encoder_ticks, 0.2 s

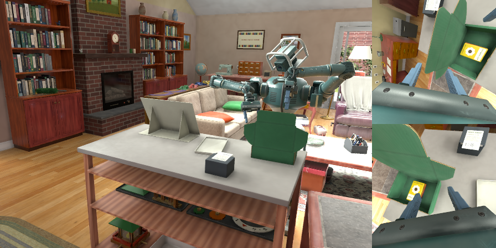R joints 107 47 -102 116 74 -55 48, 510 -107 205, 52 33 -78, 48 -87 -5, 67. L joints 129 26 -109 102 86 -73 -12, 532 76 326, 63 2 -77, -77 -2 -63, 60. Torso joints 356. Base. Camera 2139 258 608, -86 -43 -26, -45 89 2
3261,2588,883,3369,2895,1425,2598,67,3519,2339,813,3210,3023,1220,1916,60,356,0,0,2048

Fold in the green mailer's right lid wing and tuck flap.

3249,2665,873,3373,2895,1528,2468,64,3518,2333,815,3202,3020,1221,1907,60,355,0,0,2048
